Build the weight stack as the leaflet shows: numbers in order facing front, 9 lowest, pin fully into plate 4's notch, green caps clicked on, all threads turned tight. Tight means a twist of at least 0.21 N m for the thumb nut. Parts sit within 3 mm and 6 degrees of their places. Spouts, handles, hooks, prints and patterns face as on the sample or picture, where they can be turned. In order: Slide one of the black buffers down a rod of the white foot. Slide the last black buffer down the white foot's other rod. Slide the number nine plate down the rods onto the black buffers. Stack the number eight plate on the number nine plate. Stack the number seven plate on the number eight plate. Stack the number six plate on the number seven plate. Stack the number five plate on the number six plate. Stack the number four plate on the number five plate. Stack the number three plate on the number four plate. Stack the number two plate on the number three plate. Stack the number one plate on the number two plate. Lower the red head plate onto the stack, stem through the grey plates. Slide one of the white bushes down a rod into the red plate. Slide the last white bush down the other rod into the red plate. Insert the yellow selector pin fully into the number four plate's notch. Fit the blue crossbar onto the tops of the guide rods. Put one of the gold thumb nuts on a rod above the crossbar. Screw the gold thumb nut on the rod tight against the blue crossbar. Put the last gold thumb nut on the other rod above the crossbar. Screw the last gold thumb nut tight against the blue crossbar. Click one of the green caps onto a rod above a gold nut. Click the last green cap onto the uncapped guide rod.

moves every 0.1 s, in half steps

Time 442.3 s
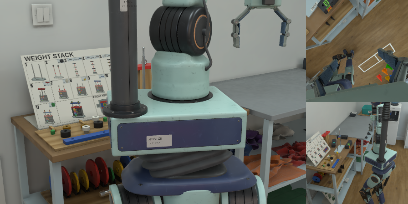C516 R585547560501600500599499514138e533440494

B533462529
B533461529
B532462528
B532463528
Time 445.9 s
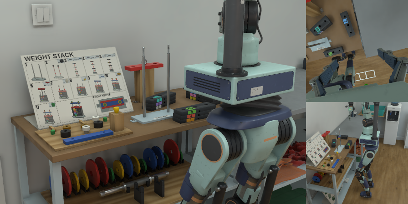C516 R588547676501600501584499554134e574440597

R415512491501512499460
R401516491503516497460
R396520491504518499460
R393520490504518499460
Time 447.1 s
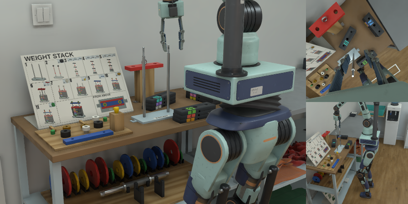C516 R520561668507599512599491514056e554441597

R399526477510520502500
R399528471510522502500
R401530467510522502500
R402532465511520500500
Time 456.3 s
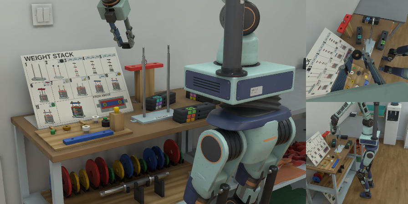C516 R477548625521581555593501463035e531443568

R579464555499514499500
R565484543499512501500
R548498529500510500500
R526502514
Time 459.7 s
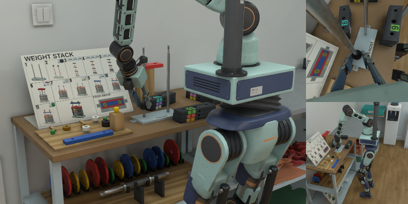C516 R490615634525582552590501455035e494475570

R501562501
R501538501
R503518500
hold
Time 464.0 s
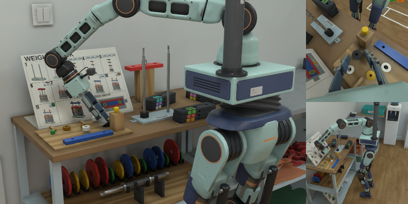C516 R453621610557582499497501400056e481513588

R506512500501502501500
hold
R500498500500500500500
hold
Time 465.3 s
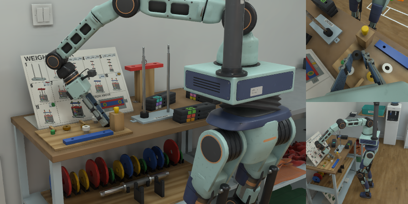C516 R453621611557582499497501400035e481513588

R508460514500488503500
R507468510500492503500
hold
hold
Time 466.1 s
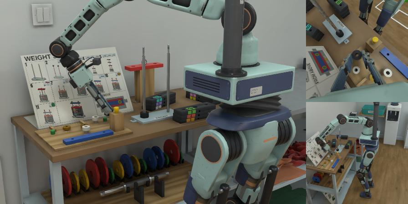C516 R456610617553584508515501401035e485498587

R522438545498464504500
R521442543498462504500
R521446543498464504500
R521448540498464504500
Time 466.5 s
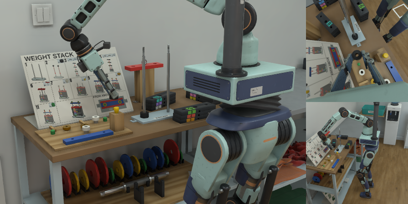C516 R461597626546586521542501409035e492481586

R521450540498464504500
R521452538497464503500
R521452538497462503500
R520456536497462503500
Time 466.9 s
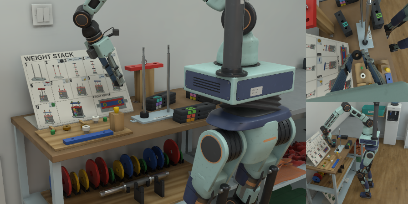C516 R465586635536588531565500424035e502467586

R520456536497464503500
R521458535497466503500
R521460535497464503500
R520460533497464503500
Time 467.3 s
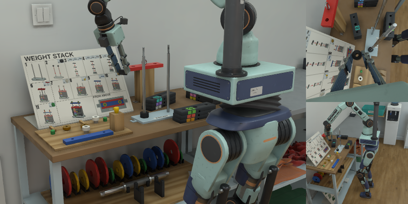C516 R470577643524590537584501445035e513457587

R520462530497464500500
R520464530497462500500
R522466529499464501500
R522466529497464503500
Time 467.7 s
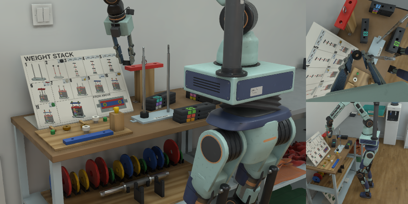C516 R475569649512590541596501471035e525449587

R520468528496464501500
R522468526497464500500
R523470525499464501500
R522472523499462501500
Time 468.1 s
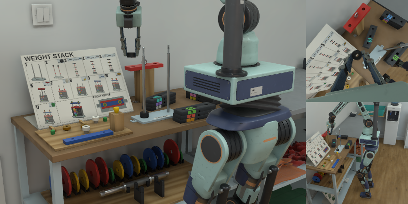C516 R480562655499591541600501499035e537443588

R522474523499464501500
R522474521500464500500
R523474519500462500500
R523476516499462501500
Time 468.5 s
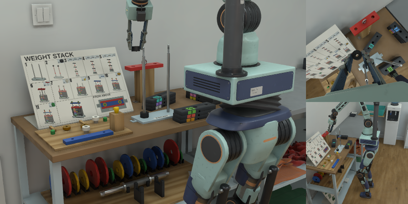C516 R484556660488591539596502527035e547440587

R526478517497462500500
R525478515500464500500
R524480514500464500500
R526480511501462501500
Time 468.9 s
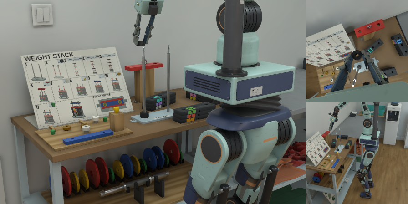C516 R490551663477592533585502552035e555438586

R528482510501462501500
R528484507501462501500
R527486505501462501500
R530486502503460503500
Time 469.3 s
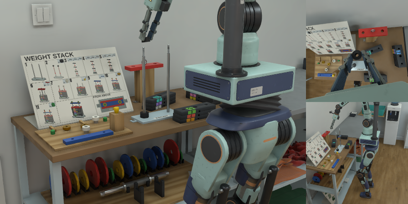C516 R496548665468591526568503574035e561437585

R533486500503460503500
R533488497503462503500
R533490494504462504500
R534492490503462506500
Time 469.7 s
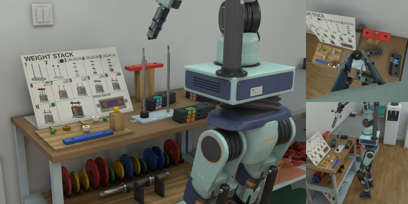C516 R504545664459589518544502590035e564437583

R536494486503464506500
R536496483504464507500
R539498477504464507500
R542500472504464510500
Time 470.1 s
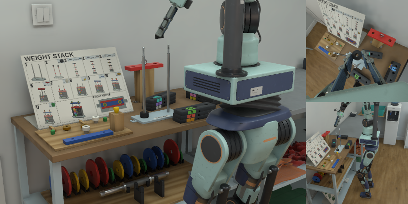C516 R512544660451587508518501598035e566436583

R544504468502464511500
R535504470501472510500
R523504478501482507500
R513504485501490504500
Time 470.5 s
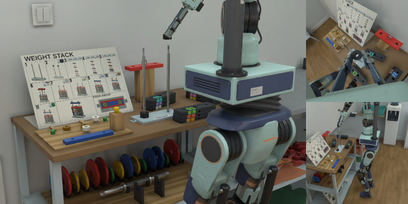C516 R520545654443582498497500600035e568437584

R507504493501494501500
hold
R500500500
hold
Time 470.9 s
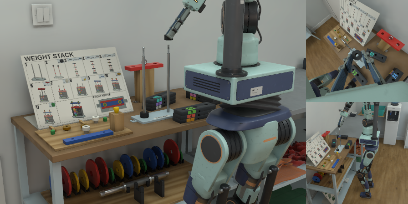C516 R521545653443582497495500600035e568437584

hold
hold
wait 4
R500516500
R499534501
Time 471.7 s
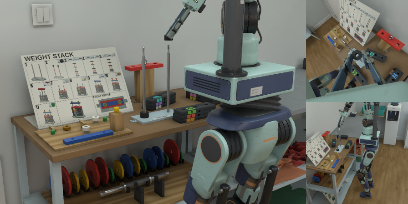C516 R521546653443582497495500600035e569437585

R499546501
R500548500499500499500
R500542500e510508534
R500534500
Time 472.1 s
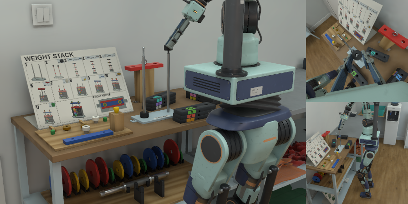C516 R520556653443582496494500600035e570438592

R500526500
R500520500
hold
R501504499
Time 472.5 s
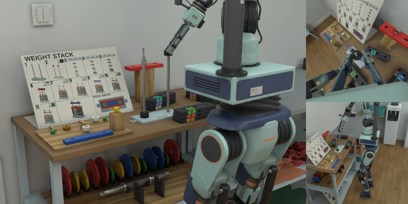C516 R520561653443582497495500600035e571439596

hold
R500500500
R500502500
R500522500
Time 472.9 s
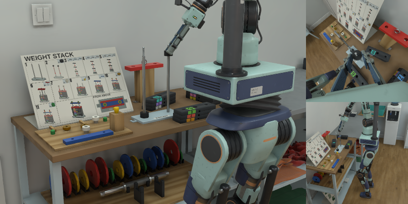C516 R520562653444582497495500600035e571440596

R500546500
R499572501
R500588500
R500596500
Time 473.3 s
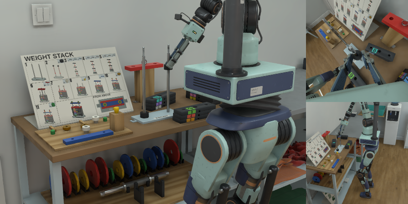C516 R520578653443582496494501600035e573445609

R501598499
R501596499
R500594500
R500596500
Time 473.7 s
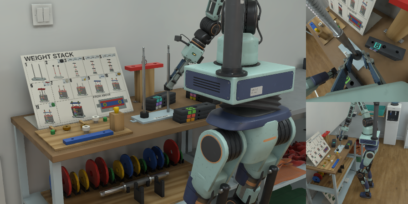C516 R520600653443582497494500600035e580458627

R501596499
R501592499e567596563
R501580499e575598548
R501558499e557578529
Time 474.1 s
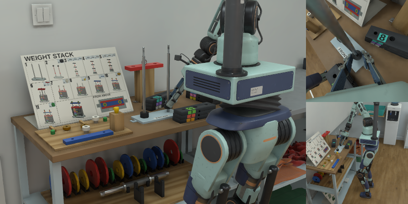C516 R521619653443582497495500600035e593479641

R500536500e539552516
R500516500
hold
hold
R500502500500500500540
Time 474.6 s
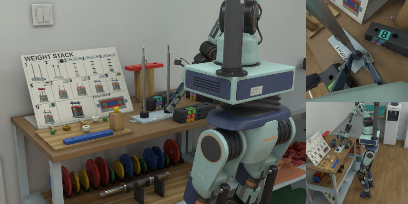C516 R520622653443582497495500600035e599486643

hold
hold
hold
hold
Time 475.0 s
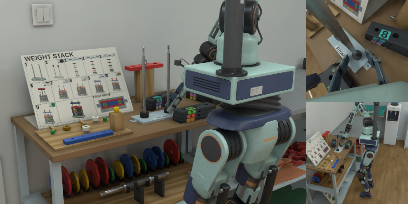C516 R520623653443582497495500600070e599487644

hold
R503496500
R513476502500498503500e503476486
R525456507503494506500
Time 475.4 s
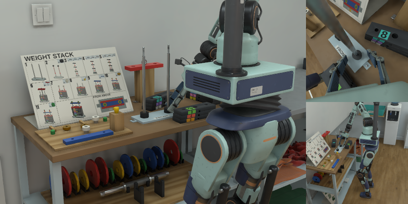C516 R521620653443582496494500600075e599484642

R541440509502486511500
R554434508501478518500
R562446502499472520500
R564466495496470520500
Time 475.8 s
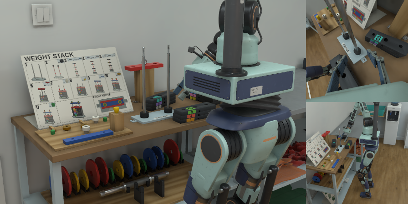C516 R533608655435575489480497598075e600474635

R560482485494468517500
R559492478492466512500
R559496472490466512500
R558498471490468512500
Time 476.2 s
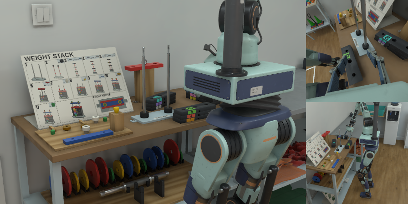C516 R546605650433567468456499590075e604478636

R548502475493476510500
R535502481494484505500
R517500489497490503500
R507500496
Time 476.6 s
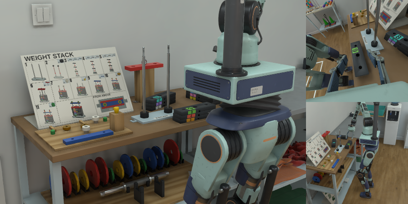C516 R554605646434561456445500583075e606483638

hold
hold
hold
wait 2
R490520493
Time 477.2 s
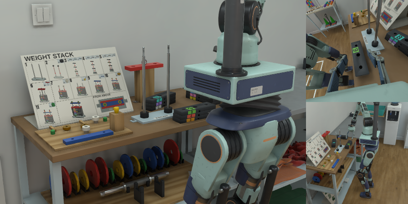C516 R554605646435562456444500583075e606483638

R479538484
R474546483499498501500
R475544485
R479538487
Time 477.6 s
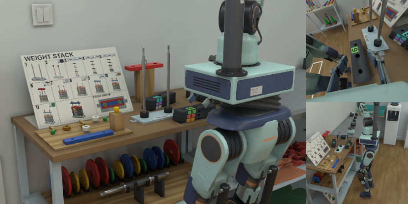C516 R549615642435560454443501582075e606490642

R488526490e515524502
R495514494e516512496
R499504499e506502497
Re500498500
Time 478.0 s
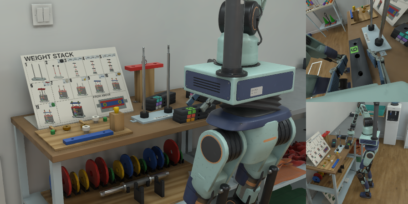C516 R547618641435561455443501582075e608494642

hold
R501500501500500500460
R500500500500500500460
R500500500500500500460
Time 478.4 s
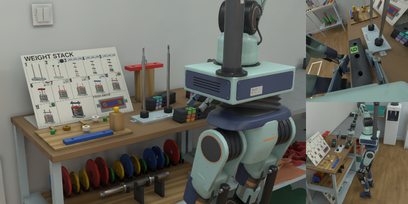C516 R547618641435561455443501582056e608494643

R500500500500500500460
R501500499499500499490
R501500499499500499490
R500496500500500500490
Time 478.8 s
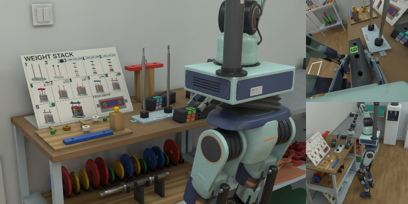C516 R547618641435561455443501582054e608493643

R500474500
R497442500
R493410498
R492388500499498501500
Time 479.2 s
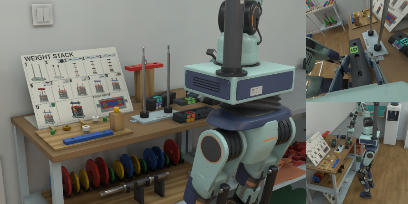C516 R546604641435562455444501583054e607484638

R490384501
R486386502497498503500
R481388504
R480392502
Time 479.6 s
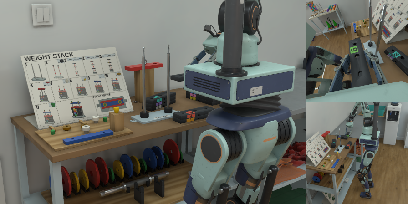C516 R543580642436561454443501582054e601466627

R476390503497500503500
R471394507
R463396510
R454400512498498504500
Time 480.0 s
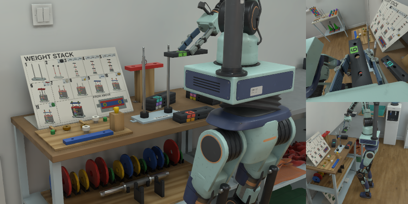C516 R536557643435561454443502582054e593453616

R440412518
R428428526
R415450535
R409470543
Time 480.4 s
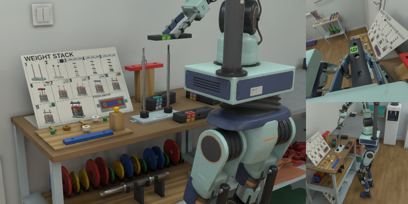C516 R518544649436560453442501581054e586449613

R410490553500504503500
R417502558501506501500
R436506549503506500500
R458504537
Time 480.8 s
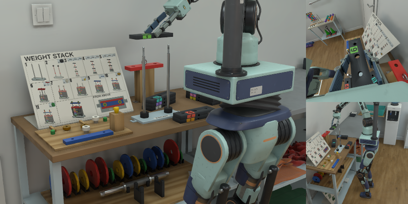C516 R502545660435561455444501583054e580455623

R482500522501504501500
R495500513
hold
hold
hold
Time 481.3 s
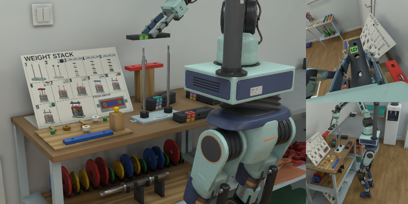C516 R500546663434561456445501584054e580457626

hold
hold
R512498478
R523500454
R532502435
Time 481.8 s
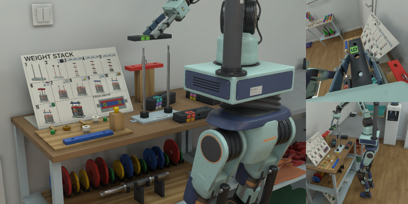C516 R502546658434561457446500584054e581454622

R534506430
R526526449e502486479
R515542472
R507550490
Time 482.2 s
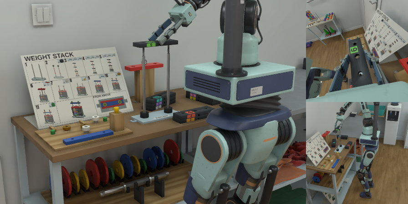C516 R507552647434561457446500584054e582451617

R504548496
R504536499
R503522500
hold
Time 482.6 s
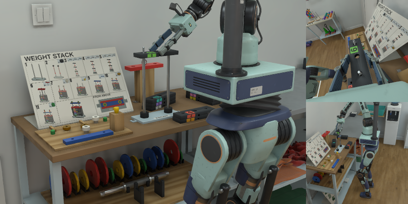C516 R507562646434561456445500584054e583455623

R500498500
hold
hold
R503520500
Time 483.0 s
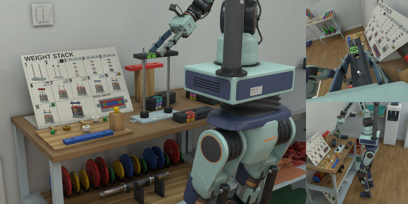C516 R507562646434561456445500584054e583456623

R503550500
R501576499
R503592500
R503598500
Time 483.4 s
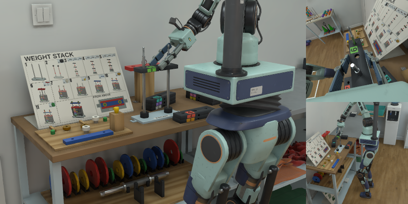C516 R507579646434561456445501584054e585466634

R501600501
R503598500
R503598497
R501594499
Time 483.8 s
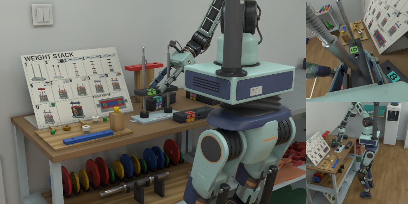C516 R507602646434561456445501583054e587484646

R501590499e494576535
R503564500e494552522
R501536499e498532513
R503512500e501514504
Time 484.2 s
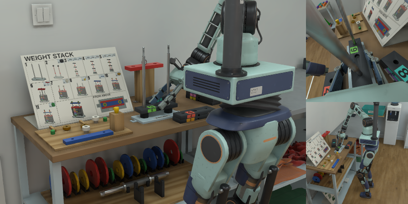C516 R507618646434561456445501584054e586497652

Re503502500
hold
hold
R500500500501500499520
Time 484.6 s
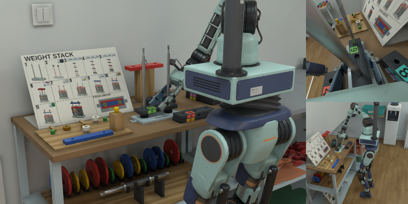C516 R507618646434561456445501584054e586497652

hold
R500502500500500500500
hold
R504496502
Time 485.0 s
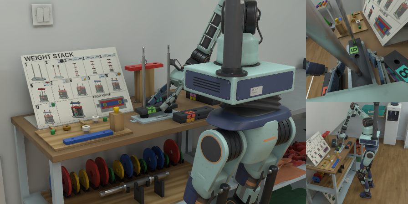C516 R507618646434561456445501583075e586497652

R514476509501504499500
R528456518503508494500
R541434527505514487500
R547426530505516485500
